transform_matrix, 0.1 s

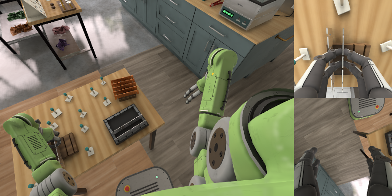R 384 -414 973, 0 0 -100, 19 98 0, 126, tips 18 -74 147, 18 74 147, -18 74 147, -18 -74 147. L 460 384 810, 0 0 -100, 20 -98 0, 0, tips 18 6 146, 18 -7 146, -18 -7 147, -18 7 146. Base. Camera 98 -23 1592, 51 -17 -84, -32 -95 0
right matrix: -0.982 0.191 0.000 0.384 0.191 0.982 0.003 -0.414 0.001 0.003 -1.000 0.973; gripper: 0.126; thumb: 0.018 -0.074 0.147; index: 0.018 0.074 0.147; middle: -0.018 0.074 0.147; ring: -0.018 -0.074 0.147
left matrix: 0.980 0.201 0.001 0.460 0.201 -0.980 0.004 0.384 0.002 -0.004 -1.000 0.810; gripper: 0.000; thumb: 0.018 0.006 0.146; index: 0.018 -0.007 0.146; middle: -0.018 -0.007 0.147; ring: -0.018 0.007 0.146
base: 0.000 0.000 0.000

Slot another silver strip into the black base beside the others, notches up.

right matrix: -0.982 0.191 0.000 0.384 0.191 0.982 0.004 -0.414 0.001 0.004 -1.000 0.973
left matrix: 0.980 0.201 0.002 0.460 0.201 -0.980 0.004 0.384 0.003 -0.003 -1.000 0.813; thumb: 0.018 -0.019 0.130; index: 0.018 0.027 0.121; middle: -0.018 0.030 0.121; ring: -0.018 -0.027 0.122
